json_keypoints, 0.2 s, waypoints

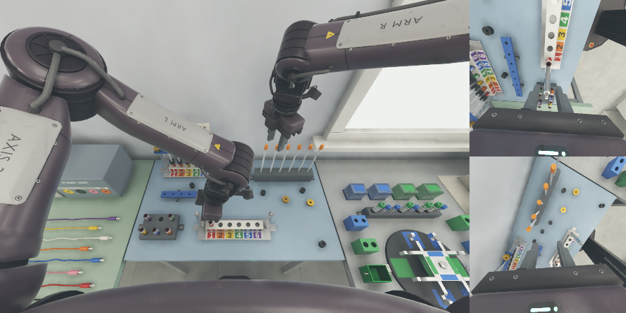R 515 -126 1162, 0 1 -100, -86 -50 0, 38. L 356 91 1013, 0 33 -94, -100 1 0, 32. Base. Head 0 52. Camera 132 -2 1584, 61 0 -79, 0 -100 0
{"right": {"points": [515.0, -126.7, 1281.9, 540.1, -111.2, 1162.1, 490.1, -140.4, 1161.8]}, "left": {"points": [355.2, 51.4, 1126.5, 329.9, 91.4, 1013.3, 381.5, 91.1, 1013.4]}, "base": [0.0, 0.0, 0.000], "head": [0.000, 0.907]}

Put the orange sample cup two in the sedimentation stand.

{"right": {"points": [515.0, -126.9, 1282.1, 540.1, -111.5, 1162.2, 490.1, -140.7, 1162.0]}, "left": {"points": [352.0, 87.2, 1151.1, 326.6, 120.7, 1035.8, 378.1, 120.5, 1035.9]}, "base": [0.0, -0.1, 0.000]}
